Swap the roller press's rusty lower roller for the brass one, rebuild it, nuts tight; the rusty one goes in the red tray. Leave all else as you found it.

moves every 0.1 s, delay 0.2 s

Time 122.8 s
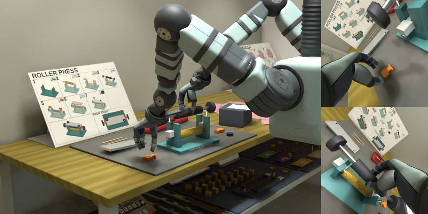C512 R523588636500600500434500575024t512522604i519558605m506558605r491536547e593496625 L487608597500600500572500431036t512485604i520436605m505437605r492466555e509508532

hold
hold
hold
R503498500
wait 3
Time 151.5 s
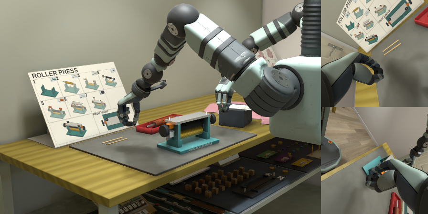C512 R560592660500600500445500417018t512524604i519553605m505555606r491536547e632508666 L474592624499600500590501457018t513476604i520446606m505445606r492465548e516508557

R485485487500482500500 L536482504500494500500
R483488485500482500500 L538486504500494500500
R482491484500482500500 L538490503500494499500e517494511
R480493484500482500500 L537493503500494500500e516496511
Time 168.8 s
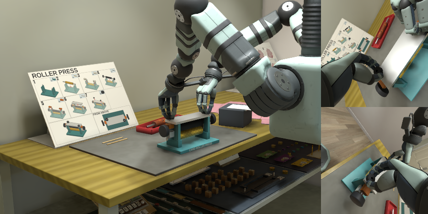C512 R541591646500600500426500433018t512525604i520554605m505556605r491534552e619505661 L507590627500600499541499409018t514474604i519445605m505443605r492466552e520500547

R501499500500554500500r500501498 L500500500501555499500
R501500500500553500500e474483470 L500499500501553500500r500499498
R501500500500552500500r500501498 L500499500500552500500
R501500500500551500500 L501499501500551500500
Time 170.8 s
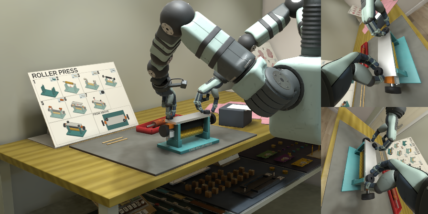C512 R541590646500600500401500483028t513519604i520560605m505560605r491534552e623500657 L507589627500600499485499401029t513481604i520440605m505440605r492466552e513505542

R500500499500444500500t500503500i500497500m500496500 L499500500500444501500t500496500i500504500m500504500
R501501499500444500500t500504500i500496500m500495500 L500500500501444501500i500505500m500505500
R501501499500448500500m500495500 L500500500501448501500t500496500i500505500m500506500
R501501499500456500500t500503500i500496500m500496500 L500500499500455501500t500496500i500499500m500501500
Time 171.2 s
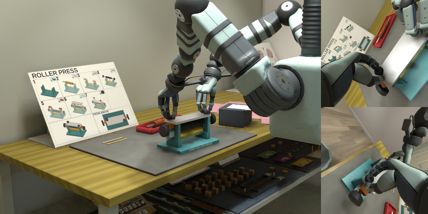C512 R541590646500600500445500417028t513519604i520559605m505560605r491534555e615506660 L507589627500600499561499421028t513481604i520441605m505440606r492466555e524498552

R501501498500483500500t500503500i500501500m501500500 L501500498500482500500t500499500i500502499m500502499
R502500498500517499500t500502500i499498500m500499499 L502500499500516500500t501492498i499505499m500504498r500500499
R502499498500540499500t501507498i499496499m500496498r500500498 L501500498500540499500t502486496i499508498m500507497r500500497
R502499498500551500500t502514496i499492498m500492497 L501500498500551499500t501485496i499508498
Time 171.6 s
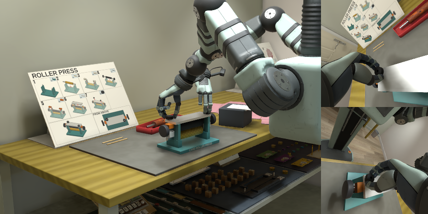C512 R541591646499600500499500400020t513523604i520557605m505555605r491534555e602510656 L507590628500600500594500466022t512478604i520443605m505444605r492466555e535498566

R502499498500555500500t503515495m500492497r500500497 L501500499501555499500i499510497m499508497e458511455
R502499498500556500500t503515495i499492498m500491497 L502500499501556499500t501486496r500500498
R501499498500556500500r500500498 L502500499501556500500r500500498
R502499498500556500500r500500498 L502500499500556500500m500507498r500500498
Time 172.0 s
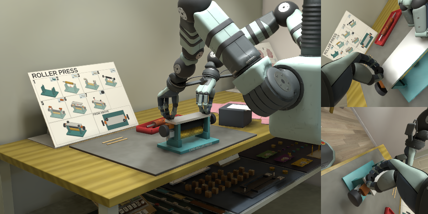C512 R541591646500600500436500423018t512524604i520555605m505555605r491534553e616506660 L507590627500600499552499415018t513475604i520444605m505445605r492466552e522499550

R502499498500555500500r500500498e496483481 L502500499500556500500
R502500498500554500500 L501500499501555500500r500500498
R502500498500553500500t504515496i499493498r500501498e472490475 L501499499501553500500
R501500498500554500500e463498478 L502499499500553500500
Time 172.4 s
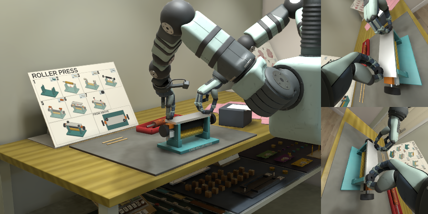C512 R541591646500600500400500495018t512524604i520555605m506554605r491534551e621499655 L507590627500600500472500404018t512476604i520445605m504446605r492466550e512506543

R501500498500554500500 L502500499499553500500t502485495r500499499
R501500498501555500500r500501498e451500455 L502499499500554499500
R500500498501553500500 L501499499500552499500
R500500498500547500500 L501499499499546500500
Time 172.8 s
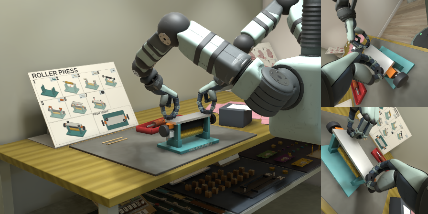C512 R541591646500600499426501567018t513524604i520555605m506554605r491535549e608495643 L507590628499600500412500452018t513476604i520445605m505446605r492466548e511515556

R500500498500534501500 L502499499499533500500r500499499
R500500498501516500500 L502499499500515500500
L502499498500503500500
R501500498500501500500
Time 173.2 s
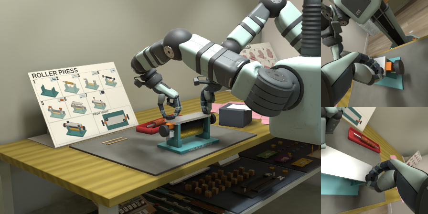C512 R541591646499600499484500599018t513524604i520555605m506554605r491536547e593498629 L507590628500600500401500517018t513476604i520445605m505446605r492465548e514525571

hold
hold
Rt502508498i499497499m499496499 Lt500492498i499504499m500502499
R500500499500497500500t499500500i500499500m500499500 L501499499500497500500t499500500i500501500m500500501
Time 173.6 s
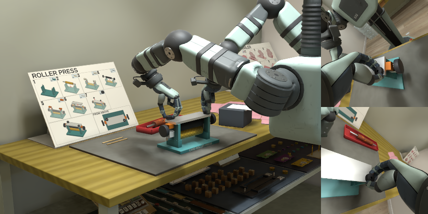C512 R541591646500600500487500599018t513524604i520555605m506554605r491536547e592498628 L507590628500600500402500520018t513476604i520445605m505446605r492464547e514526571

R500499499500483500500t500499500i500501500m500501500 L501498498500483500500t500501500i500499500m500499500
R501499499500467500500t500499500 L501498498500467501500
R501498499500454500500t500499500i500501500m500501500 L501498499500454501500t501500500i500499500m500499499
R502497499500448500500t500499500i500501500m500501500 L501498499500448500500t501500500i500498500
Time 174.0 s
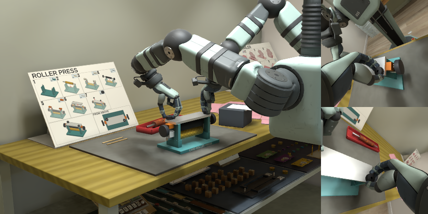C512 R541591646500600500477500597020t512523604i520556605m505555605r491536547e594497629 L507590628500600500401500510021t512478604i520444605m505445606r492464547e513524569

R502498499500447501500t500497500i500503500m501503500 L501498499500447500500t501503500i500496500m500497500e492478459
R502499500500446501500t500497500m501503499e543504538 L501499499500447500500t500503500
R501499500500446500500 L501499499500447501500i500498500m500498500
R500498500501446500500r500500501 L501499499500447501500m500498500r500501503
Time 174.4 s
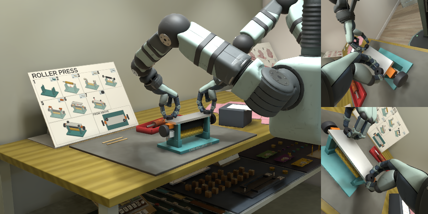C512 R541590645500600500418500558024t512521604i520558605m505558605r491536547e611495646 L507589627500600500419500441024t513479604i520442605m505443605r492464547e510513553

R501499501500446500500t500499500r500499504 L501499500500447501500r500502505
R501499501500445500500m499500500r500499504 L501500501500445501500r500501505
R500499500500444501500m499500501r500499505 L501500501500445501500
R500500500500444501500t500501500i500499500r500499505 L500499500501444501500t500499500i500501500m501501500r500500504
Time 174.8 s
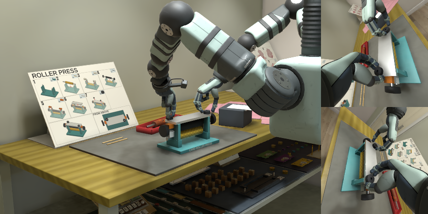C512 R541590646500600500402500482028t512519604i520560605m506560605r491535548e623501659 L507589627500600499486499401029t513481604i520440605m505440605r492466550e512505542

R501500500501444500500t500504500i500495500m500497500 L500499500501444501500t500496500i500504500m501504500
R501501499501444500500m500495500 L500500500500444501500t499495500m500505500e535495547
R501501498500449500500t500504500i500495500m500495500 L500500500500449501500i500505500m500505500
R501501499500458500500t501500500i499499500m500500499 L500501500500457501500t499500500i500501500m500501500
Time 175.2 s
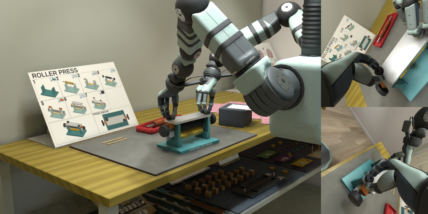C512 R541590646500600500447500415026t512520604i520559605m505560605r491534555e615507661 L507589627500600500563500422026t513480604i520442605m505441605r492466555e524498552

R501501499500486499500t501505499i499497499m500498499 L501501499500485500500t501494498i499502499m500502498r500500499
R502500498500520499500t501511497i499494498m500495498r500500498 L501500498500519500500t502487496i499504498m500505497r500500497
R502499498500542500500t501513496i499492498m500494498 L501499497500541499500t502486496i499506498m500506498
R501499498500552500500t501511497i499494498r500500497 L501500498500552499500t500490497i500505499m500505499r500500498
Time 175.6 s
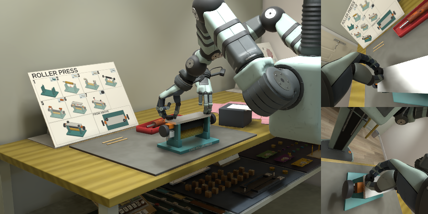C512 R541591646500600500499500400021t513523604i520556606m505557605r491534555e602510657 L507590628500600500594500466021t512477604i520444605m505444605r492466555e534499566

R501499498500555500500t502512497m500494498 L500500498501556499500t499490497i499506499m500506498r500500498
R501499498500555500500t502511497r500500498 L500500498501556499500t499489497r500500498
R501499499500556500500t503512497i499494499r500500498e522489498 L500500499501556499500t499488496i499507498m499507497r500500498
R501499499500555500500t503513496m499493498r500500498 L501500499501555499500r500500498
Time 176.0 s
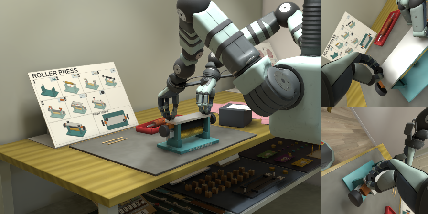C512 R541591646500600500434500425018t512524604i520555605m505556605r491534552e617506661 L507590627500600499550499414018t514475604i520444605m505444605r492466552e521499549

R501499499500555500500r500501498 L500499499501555499500m500507498r500500498
R501500498500554500500i499493498r500501498e479481471 L500499499501555500500r500500498
R501500499500552500500r500501498 L500499500500553500500
R501500499500551500500e459485457 L500499500500551500500
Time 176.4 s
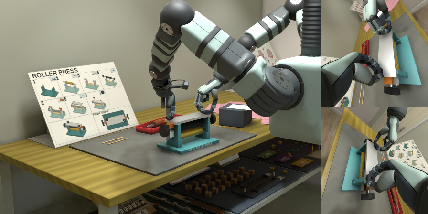C512 R541591646500600499400500498018t512525604i520555605m505556605r491534550e622500657 L507590627500600500471500404018t514475604i520445605m504444604r492466549e511507543

R500501499500551500500 L500499500500551500500t498487496r500499499
R500501499500554500500r500501499 L501499500500553500500
R501500499500553500500t501507498i499496499m500497499 L501499500500552500500t499494498i499503499m500503499
R501500499500547500500t500501500i500501500m500501500r500500501 L501499500500546500500t501500500i500501500m500501500r500501501
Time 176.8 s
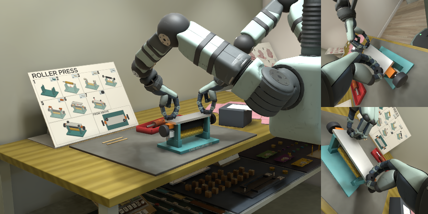C512 R541591646500600500426500567018t513525604i520555605m504556605r491535548e607493639 L507590627500600500412500453018t514475603i520445605m505444605r492466548e510515556

Rt500499500r500499501 L502498500t501501500i500499500m500500499
R501499499500490500500i500501500m500501500 L502498500499490500500t500501500m500500499
R502498500500464500500t501499500i500501500m500501500 L502497499499464500500t499501500m500499500
R502497500500451500500i500502500m500501500e536494541 L502497499500450501500t499501500i500499500m500499500
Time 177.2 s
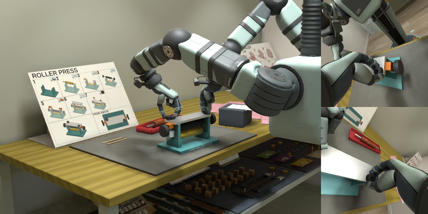C512 R541591645500600500479500598021t512524604i521556605m504557605r491535548e594495625 L506590628500600501401500512020t515476604i520444605m505443605r492466548e514524569

R502498500500446500500t500497500i500503500m500503500 L502498499500446501500t500503500i500498500m500498500
R502499501500447501500m500502500e543505546 L502499500500447500500e494480460
R502499501500447501500e536505532 L502499500500448500500t500502500m500499500r500500502
R501498500500447500500t500498500i500501500r500499503 L501499499500448501500t499502500i500499500r500500504
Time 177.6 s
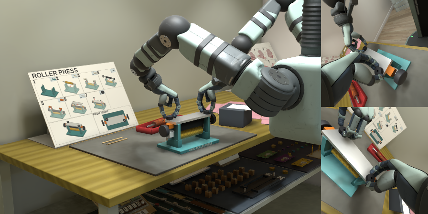C512 R541590645501600500424500565024t513522604i521558605m504559605r491535548e608493640 L507589627500600500414500448024t514478604i520442605m505441605r492466548e511514555

R500498499500446500500m501500500r500499505 L501499499500447501500i500499500r500500505
R500499500500445501500 L501499500500446501500t499502500i500499500m500499500r500500504
R501499501500444501500t500499500r500500504 L501500501500445501500t499501501r500500503e516484506
R501499501501444500500m500501500 L500499500500444501500
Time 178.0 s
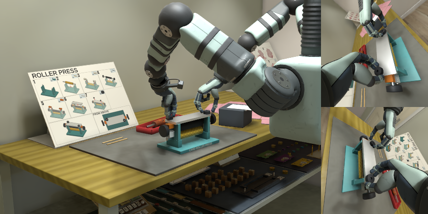C512 R541590645501600500400501492028t513519604i521560605m505560605r491534551e621497654 L507589627500600499476499403027t513480604i520441605m505440605r492466552e512506543

R500500500501444500500 L500499500500444501500i500499500
R500501499500444500500 L500499500501444501500
R501501499500447500500t500502500i499497500m500497500r500500501 L500500500501447501500t500497500i500502500m500502500
R501501499500453500500t500504500i499495500m500496500 L500500500500452501500t500494500i500504501m500504501
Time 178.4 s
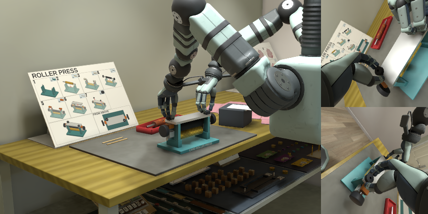C512 R541590646500600500439500421029t513519604i521560605m505561605r491534555e615505659 L507589627500600499555499416029t513482605i520440605m505439605r492466555e522499550

R501501498500464500500i500495500m500496500 L501501500500463501500
R501501498500481500500t500503500i500498500m500496500 L501500499500481500500t500496500i500505500m500505500
R501500498500501499500t500503501i500501500m500496501 L501500498500500500500t501497499i499502499m500501499
R501499498500522499500t500499500i500498499m501500500 L500500498500521500500t501491497i499504498m500503498r500500499
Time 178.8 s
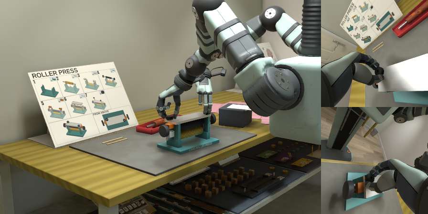C512 R541591646499600500503500400023t513522604i520557606m505557605r491534556e601510655 L507590628500600500595500470023t512478605i520442606m505442606r492466555e535499567

R502499499500538500500t500506499i499495499m500498499r500500499 L500500499500538500500t501485496i499506498m500505498r500500497e472496468
R502499499500548500500t501511497i499493499m500495498r500500497 L501499498500548499500t501483495i499508498m500506498
R501499498500553500500m499494498 L501499498500553499500t501486496
R500499499500554500500t502511497i499494499m499492497 L500500499501555499500t500490497i499507498m500504499r500500498
